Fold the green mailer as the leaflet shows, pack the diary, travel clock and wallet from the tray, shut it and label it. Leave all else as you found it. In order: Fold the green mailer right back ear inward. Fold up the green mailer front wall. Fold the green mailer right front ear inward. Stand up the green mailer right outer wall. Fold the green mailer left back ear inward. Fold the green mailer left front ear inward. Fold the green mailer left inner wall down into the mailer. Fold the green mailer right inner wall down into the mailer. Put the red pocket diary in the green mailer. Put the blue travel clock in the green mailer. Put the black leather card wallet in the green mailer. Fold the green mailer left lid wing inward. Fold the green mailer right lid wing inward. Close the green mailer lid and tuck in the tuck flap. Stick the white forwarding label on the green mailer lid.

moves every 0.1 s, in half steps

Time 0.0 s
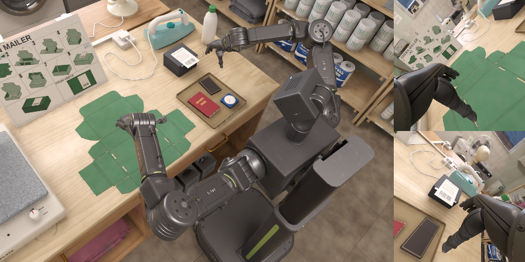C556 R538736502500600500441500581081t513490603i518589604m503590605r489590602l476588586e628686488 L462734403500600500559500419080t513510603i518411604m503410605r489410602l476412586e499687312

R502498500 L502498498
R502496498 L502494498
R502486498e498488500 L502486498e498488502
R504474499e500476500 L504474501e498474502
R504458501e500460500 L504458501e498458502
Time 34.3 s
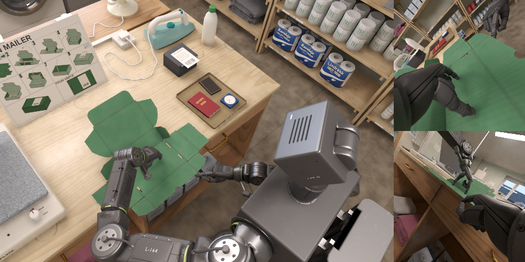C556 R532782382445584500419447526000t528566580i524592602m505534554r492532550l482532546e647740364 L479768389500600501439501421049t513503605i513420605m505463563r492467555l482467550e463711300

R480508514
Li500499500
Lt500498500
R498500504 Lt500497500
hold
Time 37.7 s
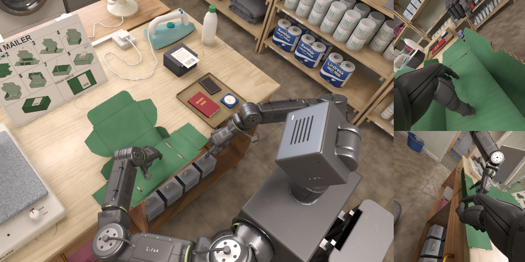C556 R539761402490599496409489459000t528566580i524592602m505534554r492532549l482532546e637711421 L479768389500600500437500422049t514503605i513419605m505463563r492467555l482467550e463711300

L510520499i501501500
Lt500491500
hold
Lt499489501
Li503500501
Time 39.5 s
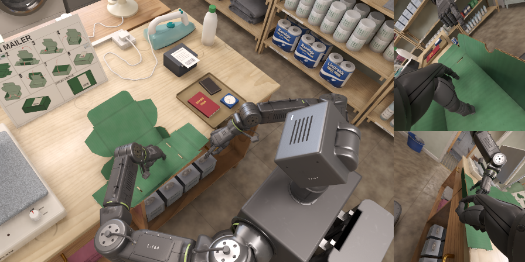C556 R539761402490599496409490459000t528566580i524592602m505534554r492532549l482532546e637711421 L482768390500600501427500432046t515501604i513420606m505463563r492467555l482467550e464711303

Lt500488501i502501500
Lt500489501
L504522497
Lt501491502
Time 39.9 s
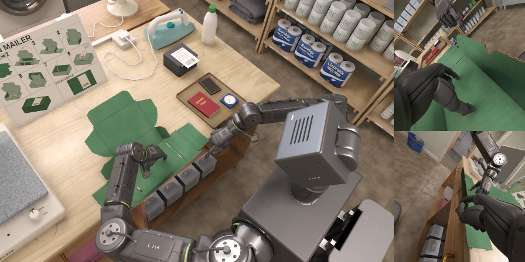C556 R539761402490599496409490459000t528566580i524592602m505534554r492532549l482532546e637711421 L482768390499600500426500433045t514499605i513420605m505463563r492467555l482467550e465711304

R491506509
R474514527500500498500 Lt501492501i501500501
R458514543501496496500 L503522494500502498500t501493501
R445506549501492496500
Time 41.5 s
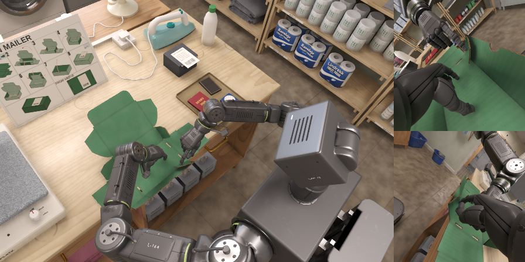C556 R514762399494600494426492434000t528566580i524593601m505534554r492532549l482532546e605725421 L482768390499600500425500434045t514500605i513420605m505463563r492467555l482467550e465711304

hold
R500500500 Lt502497500
R504488513500504500500i501500500
R512464536500512500500 Li500498500
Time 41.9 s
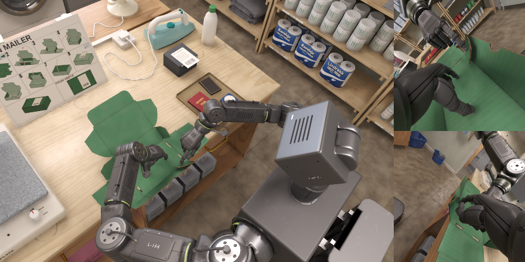C556 R514761399494600494425491434000t528566580i524594601m505534554r492532549l482532546e605725422 L483768390499600500425499434047t514501604i513418605m505463563r492467555l482467550e465711304

R526448552500522502500 Lt502497501
R541444556499528506500 Li500499501
R551456545498532512500i500499501 Li500500501
R552470531496534518500
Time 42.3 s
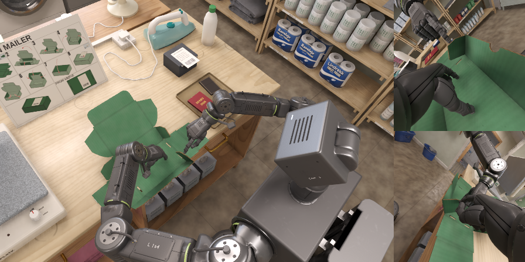C556 R519753407490599495418489444000t528566580i524594601m505534554r492532549l482532546e614720424 L483768390499600500425499434047t514501605i513418606m505463563r492467555l482467550e465711304

R552484519495538524500
R549494510497538526500 Li500501499
R548506502501540526500
R549516494505538525500 Lt502497500
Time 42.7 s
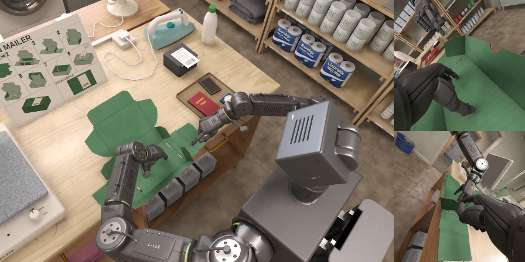C556 R527752409476597497410477463000t528566580i524593602m505534554r492532549l482532546e631715422 L483768390499600500425499434048t514501605i513418605m505463563r492467555l482467550e465711304

R549528482509538523500 Li500502500
R550538470513538522500
R549544462515538522500 Lt502497501
R550548458517538522500 Li500503501
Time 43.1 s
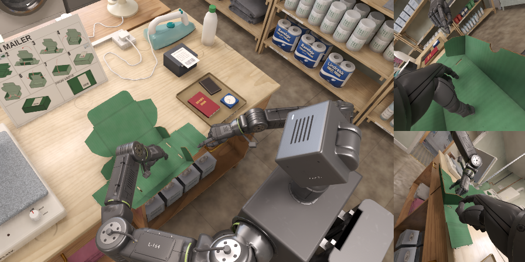C556 R534757406465593508408467481000t528566580i524593602m505534554r492532549l482532546e644715414 L483768390499600500425500434048t514501604i513418605m505463563r492467555l482467550e465711304

R552550460518540520500
R553552463518542518500 Lt502496501i500503501
R546546472516538514500 Li500504501
R531532482
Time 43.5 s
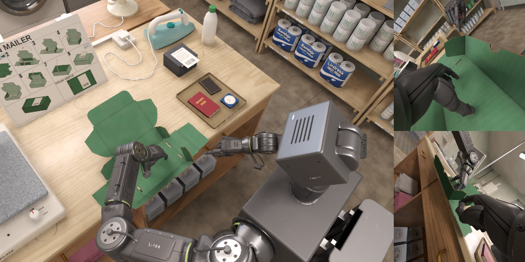C556 R542764401457587524410457497000t528566580i524593602m505534554r492532549l482532546e655727388 L483768390499600500425500434048t513501605i513418605m505463563r492467555l482467550e465711304

R515518492
hold
Li501505501
hold
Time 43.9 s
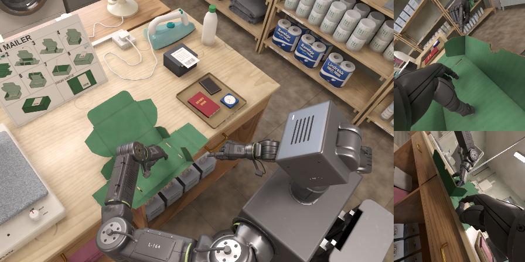C556 R544766400458586529410456501000t528566580i524593602m505534554r492532549l482532546e656729379 L483768390499600500425500434048t513501605i512418605m505463563r492467555l482467550e465711304

hold
R498500500 Li500505501
R496500499
Li500506501
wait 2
R487540506506512503500
R476578513511522507500 Li501507501
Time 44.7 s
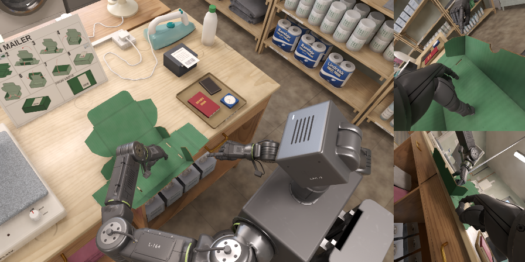C556 R543769401458585531411455503000t528566580i524593602m505534554r492532549l482532546e656730378 L483768390499600500425500434048t513502605i512419605m505463563r492467555l482467550e465711304

R465594518513526508500
R461582521511522506500
R458556527
R459532533
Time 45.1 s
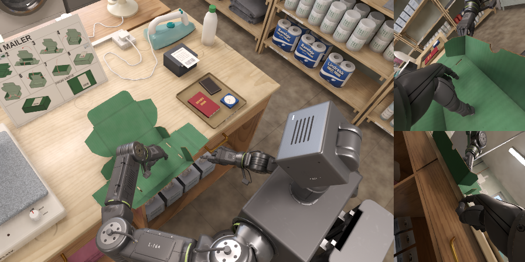C556 R538781405459582541413452510000t528566580i524593602m505534554r492532549l482532546e646741363 L483768390499600500425500434048t513502605i512418605m505463563r492467555l482467550e465711304

R468504532498498500500
R474476527494490497500 Li501508501
R483456522489478493500
R488444519485468490500
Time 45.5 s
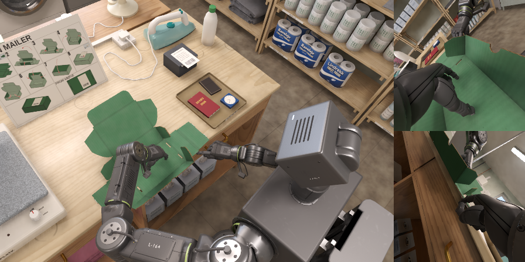C556 R534778409458584536412453506000t528566580i525591603m505534554r492532549l482532546e643741374 L483768390499600500425500434048t513502605i512419605m505463563r492467555l482467550e465711304

R488442517482460486500 Lt503496500
R484446516480458483500i499502499
R480450516480458481500i498502499
R476454515480460479500 Lt503495501
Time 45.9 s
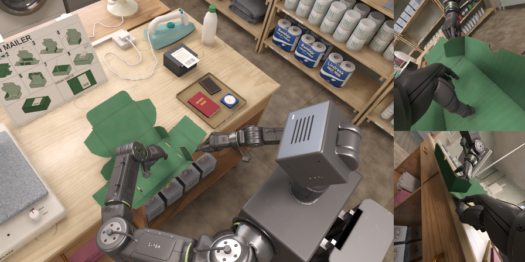C556 R531770410459590518409461489000t528566580i526587604m505534554r492532549l482532546e643727403 L483768390500600501425500434049t513503604i511419605m505463563r492467555l482467550e465711304

R471458518480460479500i497505498 Li502508501
R463462523481462477500i497506498 Lt503494501
R453464524481464477500i497507498 Li503508502
R443462521483464478500i497507497 Lt503493501
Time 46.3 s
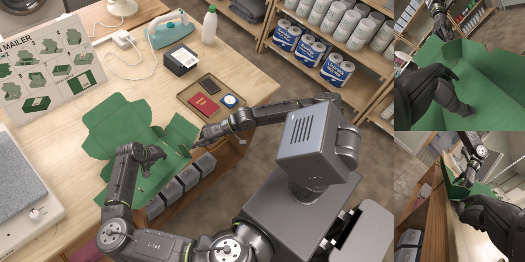C556 R526765413469595501408471473000t528566580i525588604m505534554r492532549l482532546e633712423 L482768390500600501425501433047t514503604i511421605m505463563r492467555l482467550e465711304

R436464510484466482500i496508497 Li504506502
R436468500488470486500i497509497 Lt502493501i505505501
R450476494491480491500i497511496
R469486492 Lt502492501i505504501
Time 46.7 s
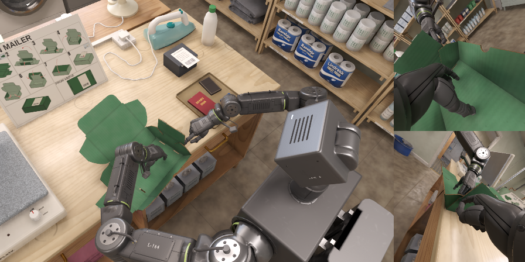C556 R518760413477597491411476460000t528566580i521593602m505534554r492532549l482532546e621711428 L482768390500600501425501433047t515502604i513422606m505463563r492467555l482467550e465711304

Ri500507497
R500498502498500502500i500506497 Li503503501
R527504526495498507500i500505498 Li502503501
R556506554492496513500
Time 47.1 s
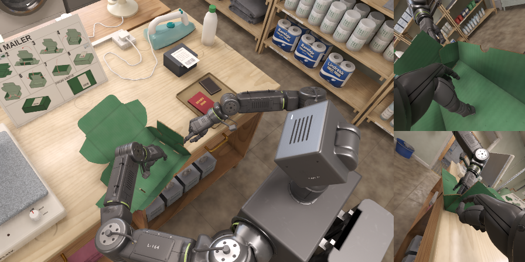C556 R518760415476596489412474460000t528566580i520597600m505534554r492532549l482532546e620711428 L482768390500600501425501434047t514502604i514421606m505463563r492467555l482467550e465711304

R575494572494494511500i501503499 Lt502492501i501503500
R581474579i502501499 Li501502500
R568448569502496496500i504496501
R548428553508498487500i503494502 Lt502491502i500502501
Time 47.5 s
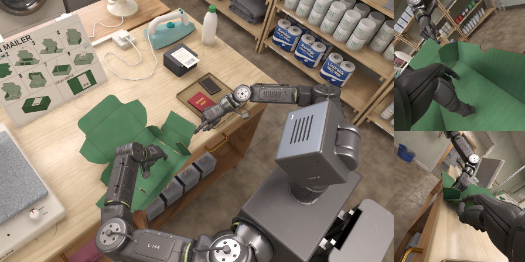C556 R530756426474596487414471458000t528566580i523596600m505534554r492532549l482532546e630706427 L483768390500600501425501434047t514502604i514421605m505463563r492467555l482467550e465711304

R515414524511496477500
R482410498514496474500
R445426471513492475500i500499501 Li500501500
R415450453511486479500
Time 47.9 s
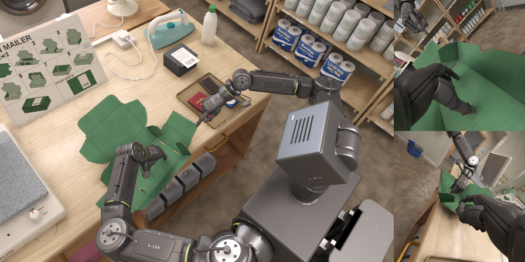C556 R528743426486599493413485454000t528566580i524593602m505534554r492532549l482532546e627701430 L483768390500600501425500434046t514501605i513421606m505463563r492467555l482467550e465711304

R393472440508482483500
R387484435508478487500 Lt502492500i500500499
R416492451
R452496470
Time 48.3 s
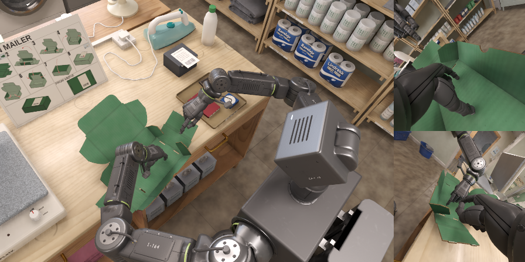C556 R513740418494600496417493445000t528566580i524592602m505534554r492532549l482532546e608706433 L482768390500600500425500434047t514501604i513420605m505463563r492467555l482467550e465711304

Lt502493501i499500501
hold
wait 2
Li500499500
hold
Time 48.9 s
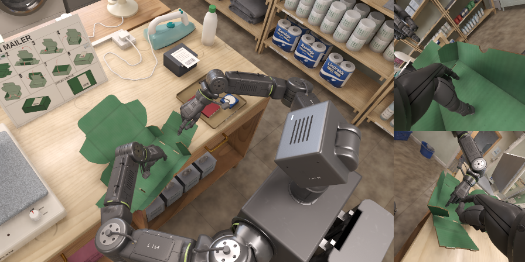C556 R512740417494600496417493444000t528566580i524592602m505534554r492532549l482532546e605706432 L483768390500600501425500434046t514501605i513420606m505463563r492467555l482467550e465711304

R500500502
hold
Lt503494500i500498499
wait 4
Rt499499502i499500500
Rt499487514i497499501m500500501
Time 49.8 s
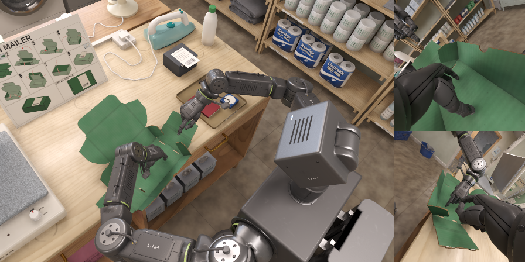C556 R512740417494600496417493444000t527565581i524592602m505534554r492532549l482532546e605706433 L482768390500600501425500434047t514501604i513420605m505463563r492467555l482467550e465711304

Rt495464525i493498502m500501504r500500501l500500501 Li499498500
Rt491441524i492497502m501501505r500501504
Rt489442512i493497501m501502506l501501503 Lt502493502
Rt489455499i495498500m500502505r500501504l501501503
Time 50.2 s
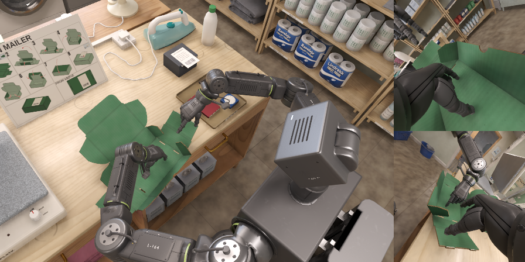C556 R512740417494600496417493444043t518506607i515589604m506535560r492533553l482532548e605706433 L482768390500600501425500434046t514501604i513420606m505463563r492467555l482467550e465711304

Ri497499500r500501503l500501503
R500502500r500500501l500500501
Rr500501501l500500501
hold
Lt503494500
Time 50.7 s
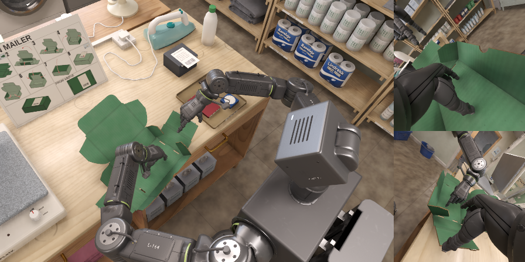C556 R512740417494600496417493444059t513490603i513587604m505536562r492534555l482532550e605706432 L483768390499600500425500434046t513501605i512420606m505463563r492467555l482467550e465711304

hold
hold
Lt503495501i500498499
hold
hold
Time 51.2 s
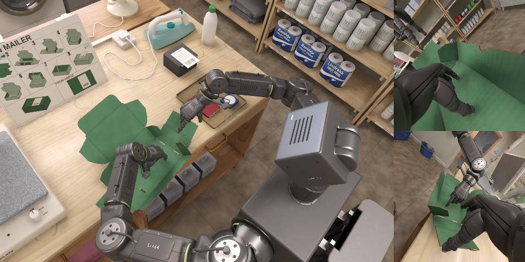C556 R512740417494600496417493444060t513490603i513588604m505536562r492534555l482532550e605706432 L483768390500600500425500434047t514501604i513420605m505463563r492467555l482467550e465711304

hold
hold
Li499497500
hold
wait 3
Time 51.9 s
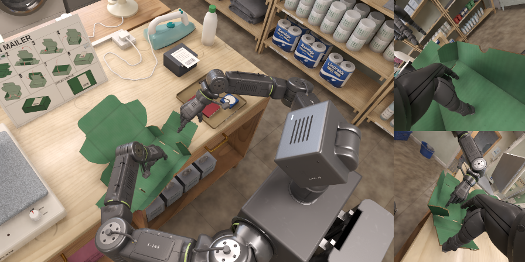C556 R512740417494600496417493444060t513490603i513588604m505536562r492534555l482532550e605706432 L483768390499600500425500434047t514501605i512418605m505463563r492467555l482467550e465711304

Lt502495500
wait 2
Li500499500
hold
Li501500500
hold
R498500500500498500500t500508502i500497501 L501518496t503496501i501498499
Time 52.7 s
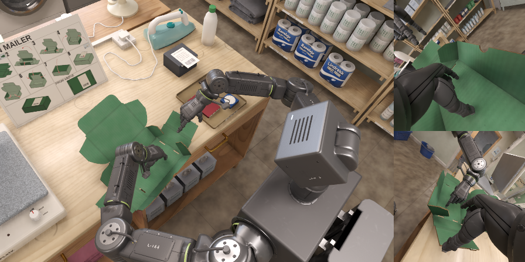C556 R512740417494600496417493444059t513490603i513588604m505536562r492534555l482532550e605706432 L483768390500600500425500434048t514501604i512418605m505463563r492467555l482467550e465711304

R484500496500492498500i500495501 L501510496t502498502i500496500
R467500492502484498500t500507501i500495501 L497496492t501492501i501503500
R453500488502478496500t500502500 L488472480t499488500i500510500e484482480
R448502483502476496500t500511501i500492501m500500499r500500499l500501499 L478446469502498498500t499490499i500513500
